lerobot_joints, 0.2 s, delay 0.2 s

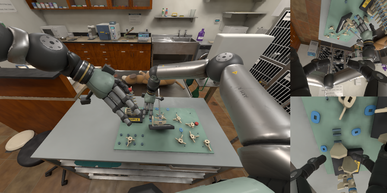R joints 105 22 -122 80 -56 22 -16, 615 -117 80, 0 17 -98, -98 22 4, 58, tips 0 -39 135, 23 101 131, 0 37 138, -23 103 129. L joints 127 49 -93 129 -44 28 22, 406 -8 396, 7 -69 -72, 99 11 0, 38, tips 0 29 129, 23 -101 131, 0 -27 131, -23 -101 131. Torso joints 782. Base. Camera 137 -15 636, 73 -13 -67, -18 -98 0
{"right_j1.pos": 104.5, "right_j2.pos": 21.9, "right_j3.pos": -122.1, "right_j4.pos": 80.4, "right_j5.pos": -56.5, "right_j6.pos": 22.5, "right_j7.pos": -15.7, "right_grip.pos": 46, "right_thumb_x.pos": 0.0, "right_thumb_y.pos": -38.5, "right_thumb_z.pos": 135.5, "right_index_x.pos": 23.0, "right_index_y.pos": 100.7, "right_index_z.pos": 130.9, "right_middle_x.pos": 0.0, "right_middle_y.pos": 37.3, "right_middle_z.pos": 137.6, "right_ring_x.pos": -23.0, "right_ring_y.pos": 102.8, "right_ring_z.pos": 129.1, "left_j1.pos": 127.2, "left_j2.pos": 48.7, "left_j3.pos": -93.4, "left_j4.pos": 128.6, "left_j5.pos": -43.7, "left_j6.pos": 28.0, "left_j7.pos": 21.9, "left_grip.pos": 30, "left_thumb_x.pos": 0.0, "left_thumb_y.pos": 29.1, "left_thumb_z.pos": 128.6, "left_index_x.pos": 23.0, "left_index_y.pos": -100.9, "left_index_z.pos": 130.7, "left_middle_x.pos": 0.0, "left_middle_y.pos": -27.0, "left_middle_z.pos": 130.6, "left_ring_x.pos": -23.0, "left_ring_y.pos": -100.7, "left_ring_z.pos": 131.0, "t1.pos": 782.1, "forward.pos": 0.0, "left.pos": 0.0, "turn_left.pos": 0.0}

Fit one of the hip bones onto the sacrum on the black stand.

{"right_j1.pos": 102.2, "right_j2.pos": 21.6, "right_j3.pos": -122.3, "right_j4.pos": 80.0, "right_j5.pos": -55.2, "right_j6.pos": 20.6, "right_j7.pos": -15.4, "right_grip.pos": 35, "right_thumb_x.pos": 0.0, "right_thumb_y.pos": -30.3, "right_thumb_z.pos": 128.3, "right_index_x.pos": 23.0, "right_index_y.pos": 103.2, "right_index_z.pos": 128.4, "right_middle_x.pos": 0.0, "right_middle_y.pos": 28.9, "right_middle_z.pos": 130.4, "right_ring_x.pos": -23.0, "right_ring_y.pos": 102.9, "right_ring_z.pos": 128.8, "left_j1.pos": 127.3, "left_j2.pos": 48.7, "left_j3.pos": -93.4, "left_j4.pos": 128.7, "left_j5.pos": -43.7, "left_j6.pos": 28.0, "left_j7.pos": 21.9, "left_grip.pos": 31, "left_thumb_x.pos": 0.0, "left_thumb_y.pos": 29.3, "left_thumb_z.pos": 129.3, "left_index_x.pos": 23.0, "left_index_y.pos": -102.8, "left_index_z.pos": 129.0, "left_middle_x.pos": 0.0, "left_middle_y.pos": -27.4, "left_middle_z.pos": 130.4, "left_ring_x.pos": -23.0, "left_ring_y.pos": -103.0, "left_ring_z.pos": 128.6, "t1.pos": 782.1, "forward.pos": 0.1, "left.pos": 0.0, "turn_left.pos": 0.0}
